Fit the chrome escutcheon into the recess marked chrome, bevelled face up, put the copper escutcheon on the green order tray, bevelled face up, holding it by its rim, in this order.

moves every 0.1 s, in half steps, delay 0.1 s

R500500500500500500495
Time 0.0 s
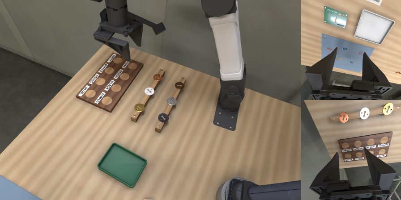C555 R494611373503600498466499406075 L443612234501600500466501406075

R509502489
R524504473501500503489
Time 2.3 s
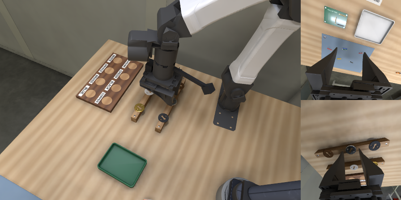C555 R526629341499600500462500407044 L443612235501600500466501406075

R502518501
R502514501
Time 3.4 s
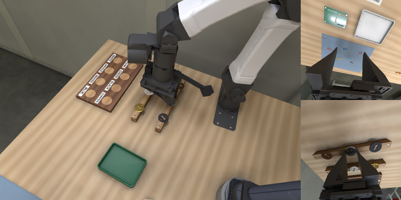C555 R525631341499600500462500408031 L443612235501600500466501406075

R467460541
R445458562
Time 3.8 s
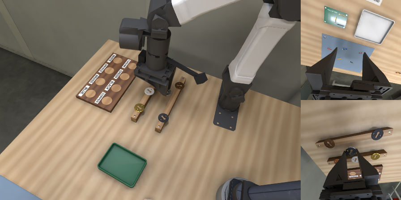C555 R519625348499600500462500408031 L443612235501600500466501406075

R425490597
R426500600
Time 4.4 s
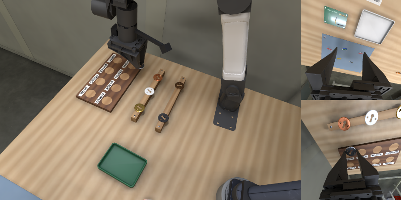C555 R497624374498600501462501408031 L443612235501600500466501406075

R472540544
R492538524499500494500
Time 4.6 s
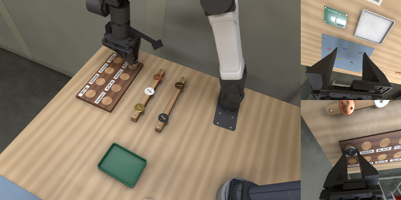C555 R493627380499600501462501408031 L443612235501600500466501406075

R501526513
hold
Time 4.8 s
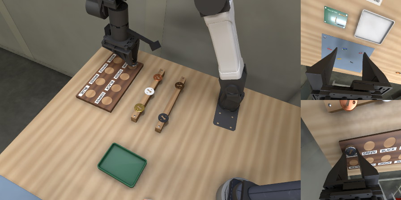C555 R493630381500600501462501408031 L443612235501600500466501406075

hold
hold
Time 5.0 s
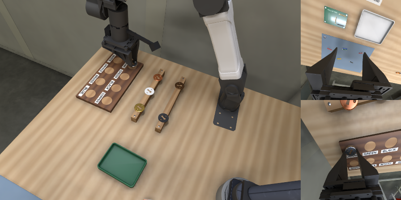C555 R493631381500600501462501408031 L443612235501600500466501406075

hold
R499518506
R499524506497500501500
R499524506
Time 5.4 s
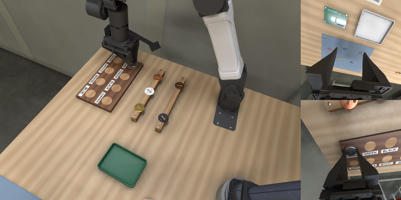C555 R492631381500600501462501408031 L443612235501600500466501406075

R502520504
hold
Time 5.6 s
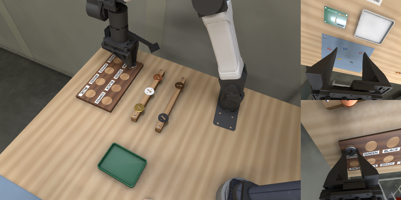C555 R492632382499600500461500408031 L443612235501600500466501406075

hold
hold
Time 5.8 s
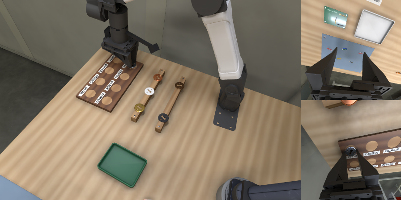C555 R492633382499600500461500408031 L443612234501600500466501406075

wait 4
R507512500498502496500
R508510498499504494500
hold
R507510500498504496500
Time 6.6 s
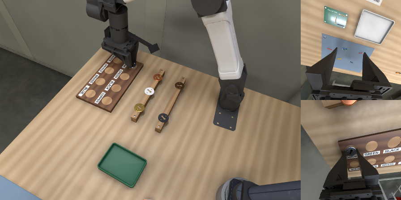C555 R492633382499600501461500408031 L443612235501600500466501406075

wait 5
R507512497
R507512497499504494500
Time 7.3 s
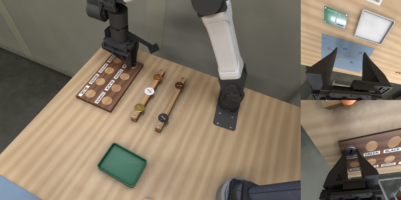C555 R492633382499600500460500408031 L443612235501600500466501406075

hold
hold
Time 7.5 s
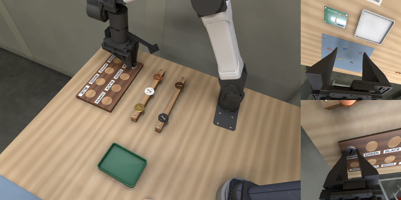C555 R492633382500600500460500408031 L443612235501600500466501406075

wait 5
R506510499498504496513
hold
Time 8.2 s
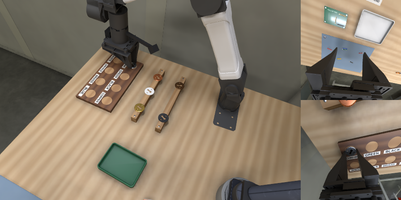C555 R492633382500600500460500409031 L443612235501600500466501406075

hold
hold
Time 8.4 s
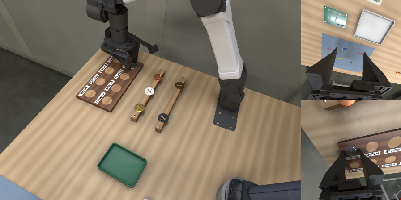C555 R492634382500600500459500409044 L443612235501600500466501406075

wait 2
R504482493500500500500
R509456486502498504500
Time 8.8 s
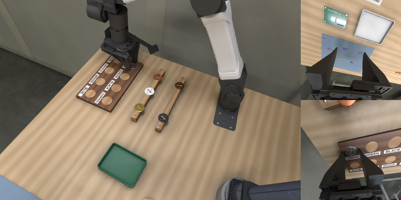C555 R492633381500600500459500409044 L443612235501600500466501406075

R533442474
R556440455501498503500
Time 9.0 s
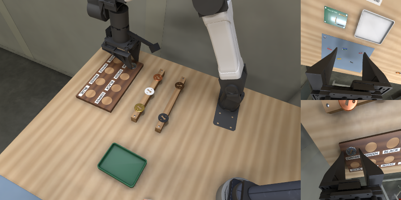C555 R494631381500600500460500408044 L443612235501600500466501406075

R576452444
R578470443502498501500
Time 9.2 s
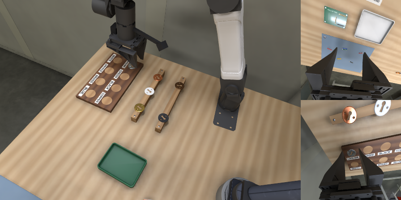C555 R498627378500600500460500408044 L443612234501600500466501406075

R575490448502498501500
R567504457503498499500
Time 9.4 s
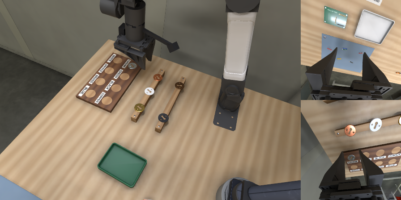C555 R506623371499600501461500408044 L443612235501600500466501406075

R546514472
R527516484503500502500
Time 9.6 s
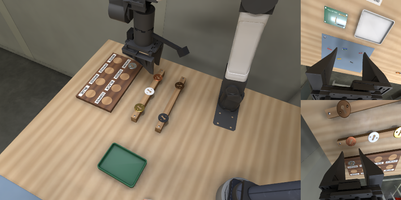C555 R512624368500600501462501408044 L443612235501600500466501406075

R510510492
hold
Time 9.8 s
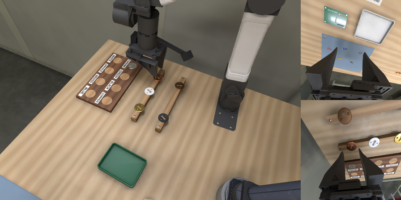C555 R514625367500600501462501408044 L443612235501600500466501406075

hold
R501498498
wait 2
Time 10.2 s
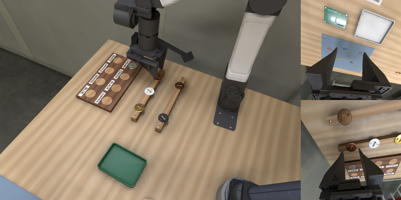C555 R515626366499600501462501408044 L443612235501600500466501406075

hold
R499512494500500500500
R499526490497500498500
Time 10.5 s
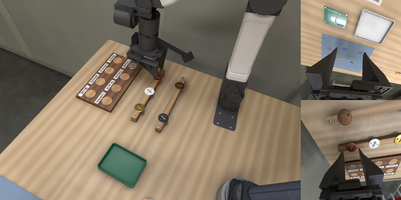C555 R515626366500600501462501408044 L443612235501600500466501406075

R501530491497500498500
R501528494
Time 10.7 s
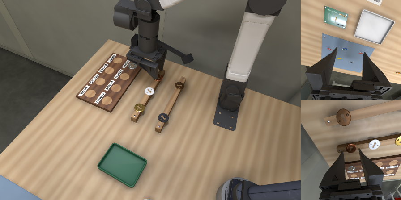C555 R514628366499600500462500407044 L443612235501600500466501406075

R501524494
R501522494
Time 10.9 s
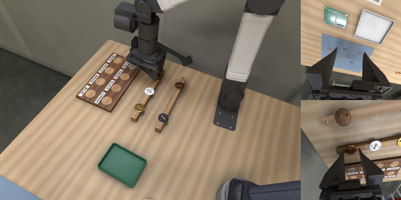C555 R514630366499600500462500407044 L443612234501600500466501406075

hold
hold
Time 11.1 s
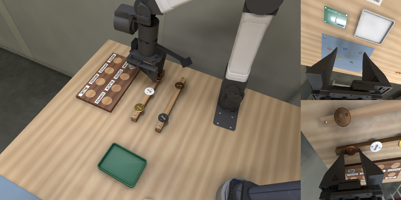C555 R514631366499600500462500407044 L443612235501600500466501406075

R501512494498500499485
hold
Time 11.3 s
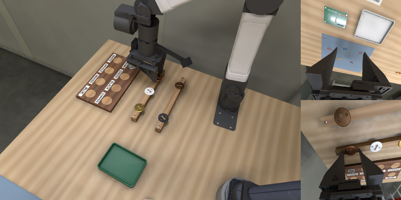C555 R514631366499600500462500407044 L443612235501600500466501406075

hold
R501512494498500499497
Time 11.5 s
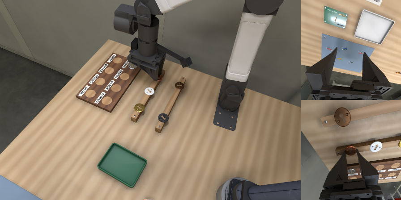C555 R514631366499600500462500407031 L443612235501600500466501406075

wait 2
R495490490499500502500
R488468481500500504500
R479454458
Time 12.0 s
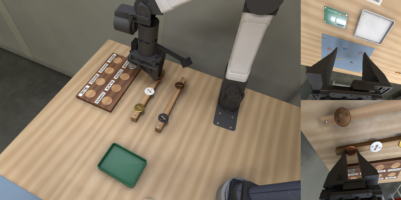C555 R514631365500600500462500407031 L443612235501600500466501406075

R468450438
R462460414500498504500
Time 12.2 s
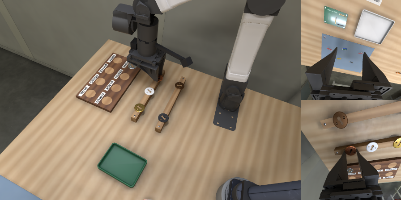C555 R514628362500600500462500407031 L443612235501600500466501406075

R461472400499498502500
R461480393
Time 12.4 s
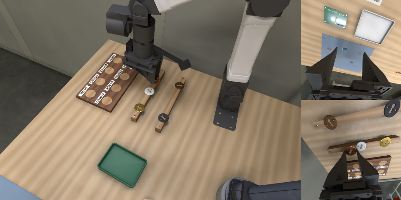C555 R511624355499600500463500407031 L443612235501600500466501406075

R464488392499500497500
R468496393
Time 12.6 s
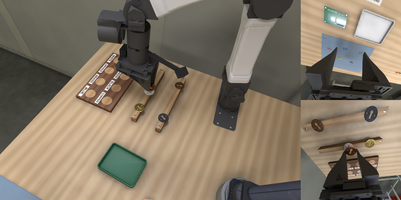C555 R507622345498600500464499407031 L443612235501600500466501406075

R469502391
R470504389499498497500
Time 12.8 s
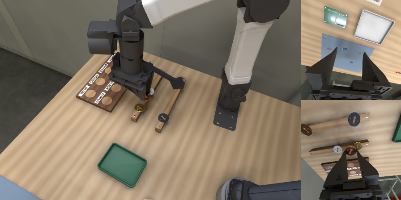C555 R504621335499600500464499407031 L443612234501600500466501406075

R469504388
R468506390501498498500
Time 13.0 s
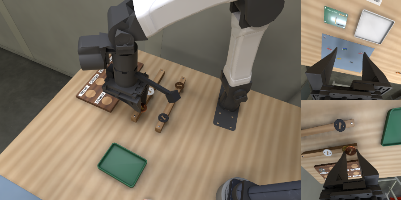C555 R501622325499600499464499407031 L443612235501600500466501406075

R468510390
R468518393
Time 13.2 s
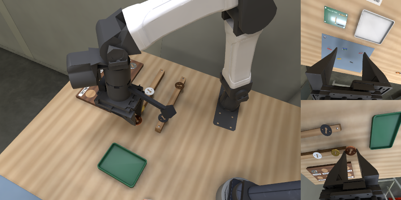C555 R497622315499600499465499406031 L443612235501600500466501406075

R471526396501498498500
R472534409
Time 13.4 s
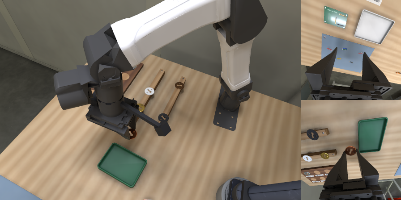C555 R495623308499600499465499406031 L443612235501600500466501406075

R476538426
R487538454
